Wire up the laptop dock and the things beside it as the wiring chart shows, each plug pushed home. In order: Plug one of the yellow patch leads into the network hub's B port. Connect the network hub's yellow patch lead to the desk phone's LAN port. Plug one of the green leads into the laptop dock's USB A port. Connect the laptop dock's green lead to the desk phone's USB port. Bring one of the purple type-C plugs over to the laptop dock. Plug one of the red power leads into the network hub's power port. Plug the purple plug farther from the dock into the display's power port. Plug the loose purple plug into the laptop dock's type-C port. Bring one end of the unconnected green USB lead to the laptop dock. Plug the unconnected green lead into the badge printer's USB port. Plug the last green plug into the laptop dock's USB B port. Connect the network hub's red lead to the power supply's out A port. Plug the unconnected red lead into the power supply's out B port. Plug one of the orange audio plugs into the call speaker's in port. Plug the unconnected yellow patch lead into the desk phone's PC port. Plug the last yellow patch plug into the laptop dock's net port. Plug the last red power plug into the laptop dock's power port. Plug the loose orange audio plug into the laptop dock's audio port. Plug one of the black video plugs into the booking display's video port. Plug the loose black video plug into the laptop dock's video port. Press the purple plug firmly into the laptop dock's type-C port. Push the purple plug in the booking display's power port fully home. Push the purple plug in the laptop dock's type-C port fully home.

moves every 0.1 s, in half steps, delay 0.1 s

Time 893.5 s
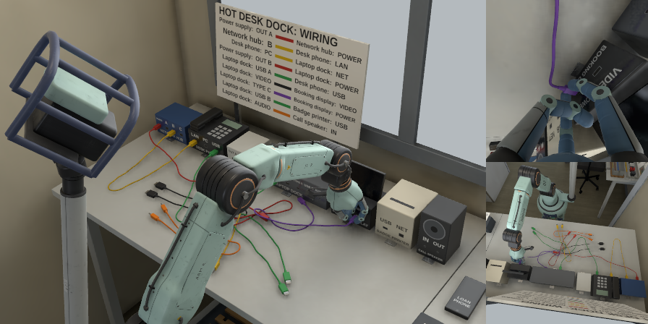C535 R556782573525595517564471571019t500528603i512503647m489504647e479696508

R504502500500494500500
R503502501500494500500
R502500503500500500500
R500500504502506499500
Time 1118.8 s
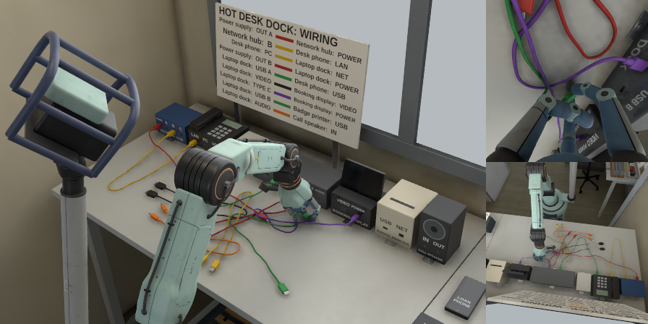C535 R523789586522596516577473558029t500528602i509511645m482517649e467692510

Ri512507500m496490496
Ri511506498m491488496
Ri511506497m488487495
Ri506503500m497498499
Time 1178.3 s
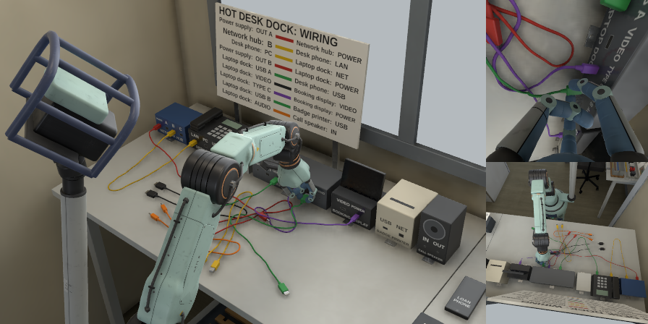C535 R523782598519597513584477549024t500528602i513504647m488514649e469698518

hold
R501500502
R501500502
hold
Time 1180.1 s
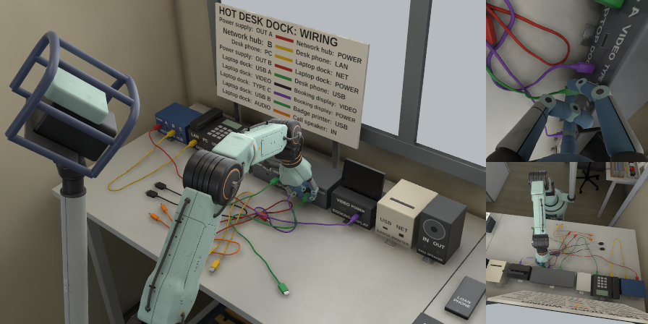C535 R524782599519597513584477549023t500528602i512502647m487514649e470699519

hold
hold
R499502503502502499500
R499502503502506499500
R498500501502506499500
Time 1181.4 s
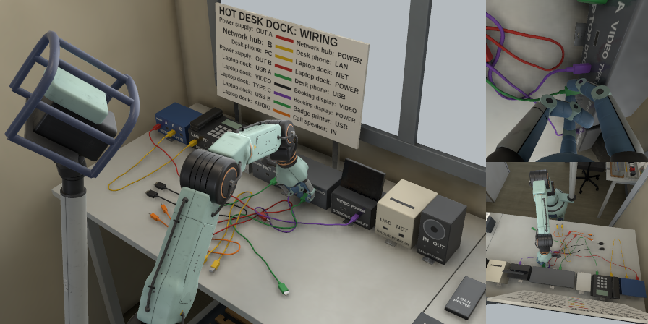C535 R523782600524596512591473533023t500528602i512502646m487514649e469698519

R500500500
hold
R502500499500498500500
hold
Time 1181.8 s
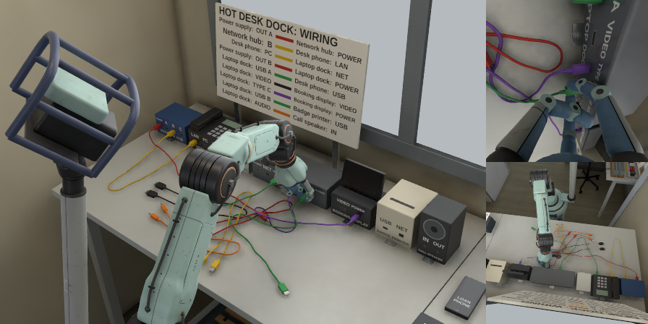C535 R523782600525596512591472529023t500528602i512502647m487514649e468698519

R501500502
hold
hold
hold
hold
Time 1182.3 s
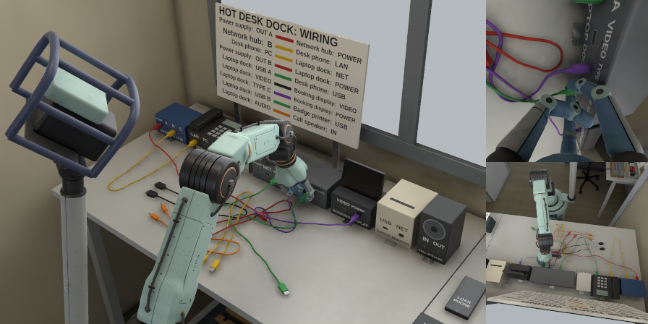C535 R523782600525596512591472530024t500528602i512502646m487515649e468698519

hold
R500500500500498500500
R502500499502494499500
R503502498502492499500
hold
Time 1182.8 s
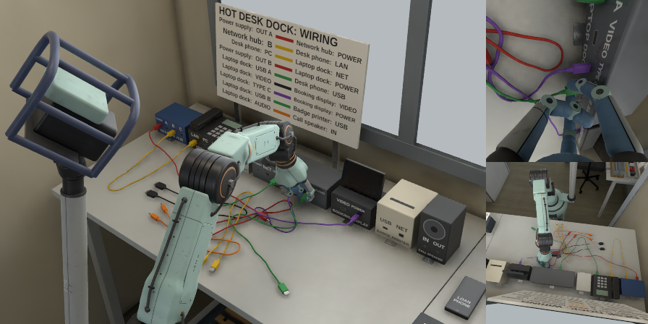C535 R523782600525596513590472532023t500528602i512502646m488515649e468697518

R499500503500500500500
R498500504502506499500
R498500504502508499500
R497500506500508500500
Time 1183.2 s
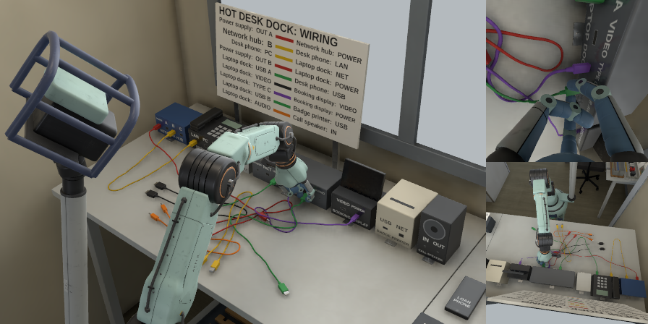C535 R523782600526596514591471531024t500528602i512502646m488515649e468697518

R497502506500510500500
R497502506502508499500
R499500503502500499500
R503500501501494497500
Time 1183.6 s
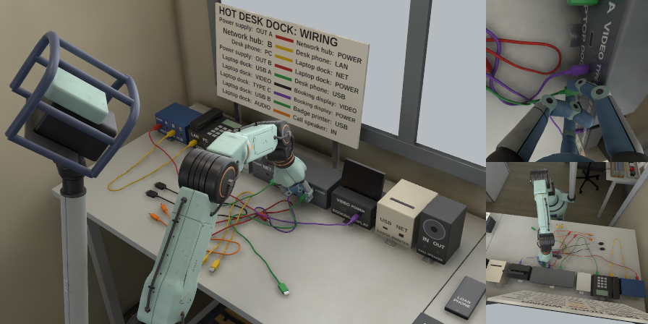C535 R522782600527595512592471525023t500528602i511502646m487514649e468698519

R503500501501492497500
R503500501502490499500
R504500500500490500500
R504500500500492500500
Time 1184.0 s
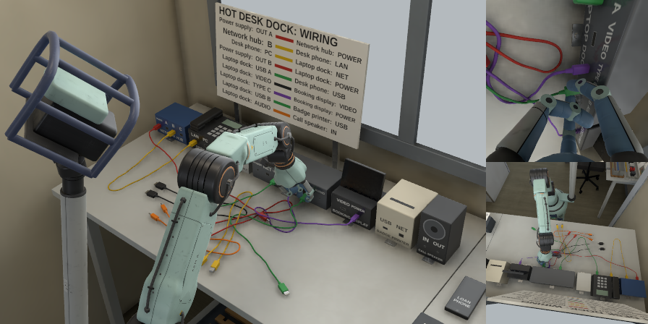C535 R523782600527595515590470531023t500528602i511501646m487514649e468697518

R501502502502498499500
R498500504502506499500
R497500506500508500500
R499500505500508500500
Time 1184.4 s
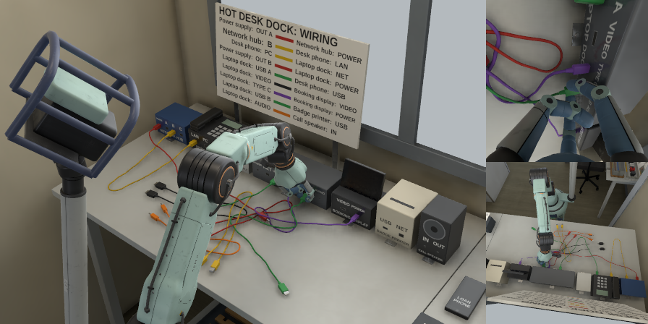C535 R523782600528595515590469530023t500528602i511501646m487514649e467697518

R499500505502510499500
R497500506502508499500
R499500503500500500500
R503500501500494500500
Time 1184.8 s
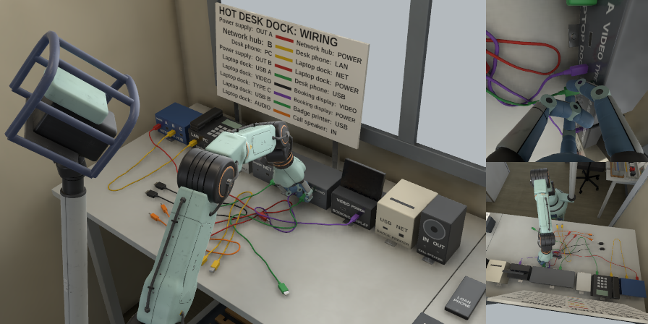C535 R522782601529595513592469525023t500528602i511501646m487514649e467697518

R503500501501492502500
R503500501501492502500
R501502502500496500500
hold
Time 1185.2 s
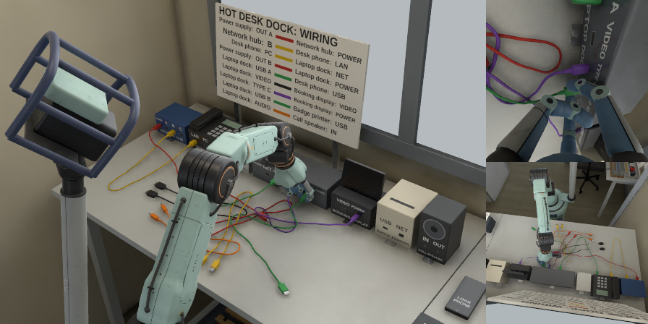C535 R523782600527595515590469530023t500528602i511501646m487514649e468697518

R499500503500502500500
hold
hold
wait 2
R501500502500494500500
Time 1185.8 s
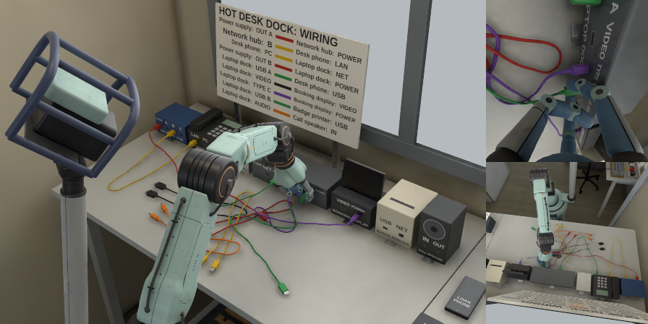C535 R523782600528595514591469529023t500528602i511501646m487514649e467697518

R503500501500488500500
R502500499500486500500
R500500500502488499500
R499500503502490499500
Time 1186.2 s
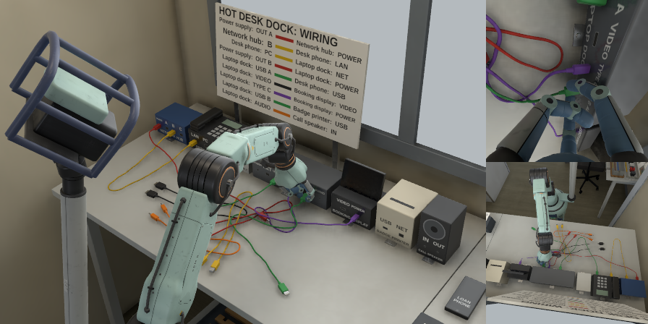C535 R523782600527595516589469535023t500528602i511501646m487514649e468696517

R499500503500492500500
hold
R499502503500496500500
R499502503500494500500
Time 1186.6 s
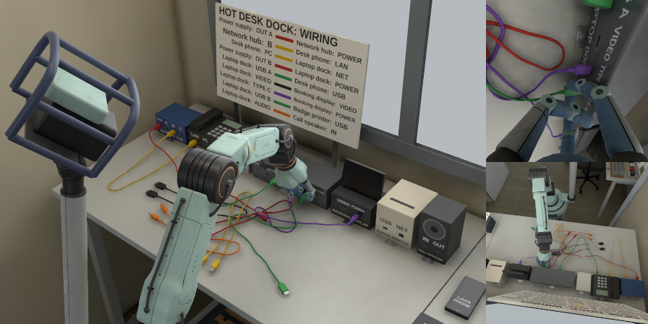C535 R523782600526595518587469539023t500528602i511501646m486514649e468696517

R499500503500494500500
R499500503500492500500
R499500503501492502500
R499500503501494502500
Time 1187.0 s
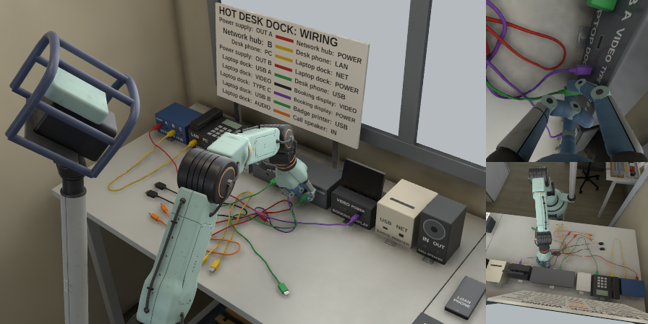C535 R523782600525595518585469543023t500528602i511502646m486513649e468696516

R501502502500494500500
hold
R499500503
hold
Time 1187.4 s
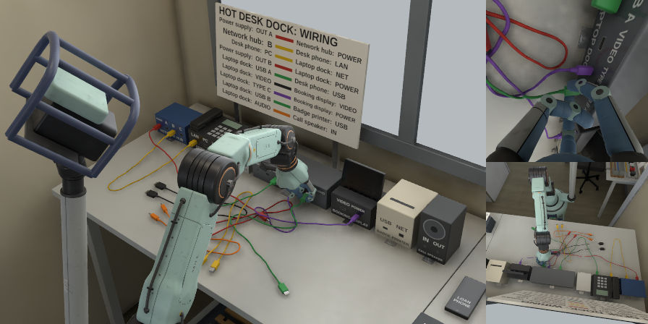C535 R523782600524595519583469546023t500528602i511502646m486513649e468696516

hold
hold
R499500503500496500500
R501502502500492500500
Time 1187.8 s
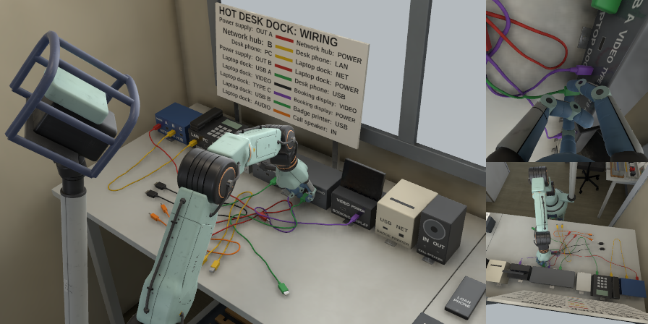C535 R523782600524595519583469546023t500528602i511502646m486513649e468696516

R501502502500490500500
R501500502500492500500
R499500503
hold
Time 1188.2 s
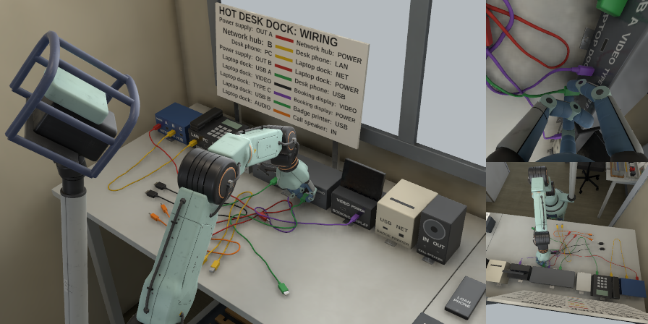C535 R523782600523595520580469551023t500528602i511502646m486512649e468695515

R499500505502502499500
R497500506
R497500506501504502500
hold
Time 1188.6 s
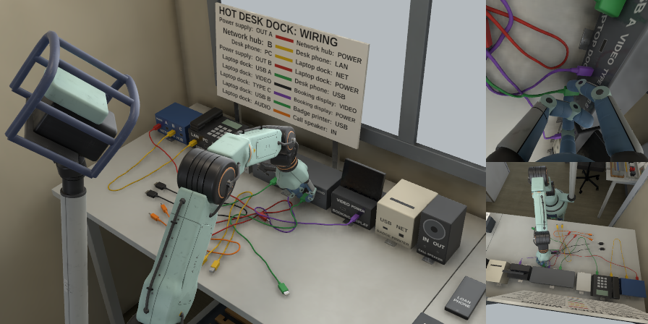C535 R523782600524595521581469550022t500528602i511502646m485512649e468695515

R499502503500496500500
R501502502500490500500
R502500503500488500500
R502500503500488500500
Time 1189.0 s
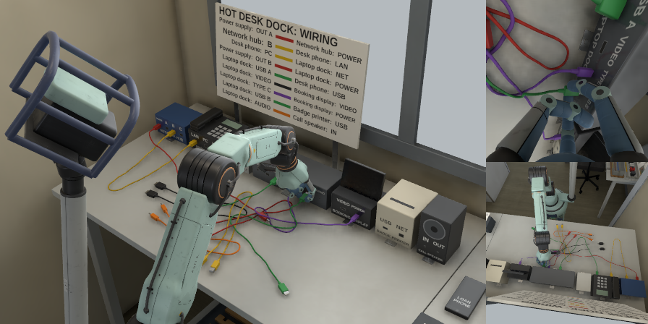C535 R523782600523595521580469552023t500528602i511503646m485511649e468695515

R501500502500488500500
R501502502500488500500
hold
R499500505502500499500
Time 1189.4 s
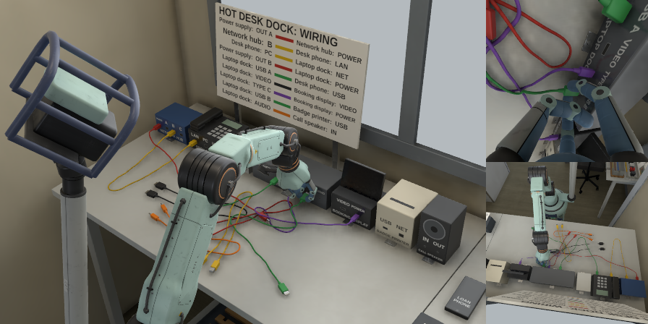C535 R523782600521595523575469558022t500528602i511503646m485511649e468695515

R499500505502504499500
R497500506500506500500
R497502506501508502500
R499502505501506502500
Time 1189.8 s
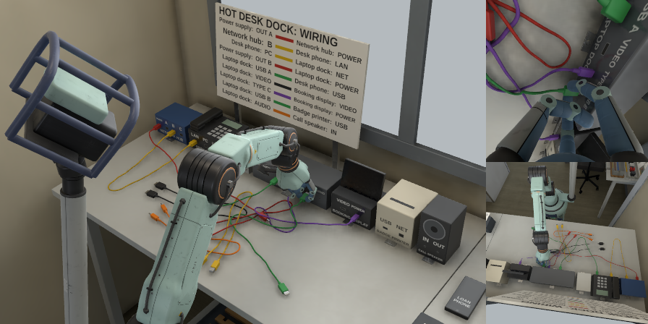C535 R523782600522595522577469556022t500528602i511503646m485510649e468695515

R500500504500500500500
R500500504500494500500
R501500502500492500500
R501502502500494500500
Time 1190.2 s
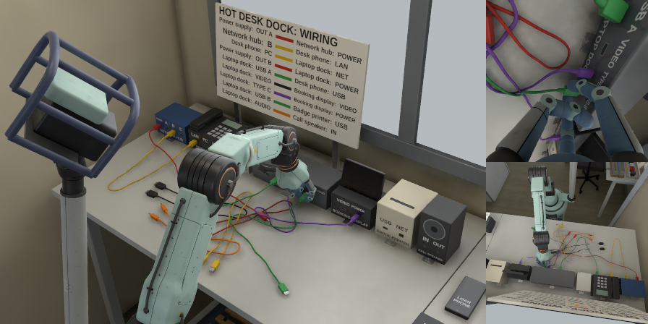C535 R523782600522595522577469555022t500528602i511503646m484510649e468695515

hold
hold
hold
R500500504
hold
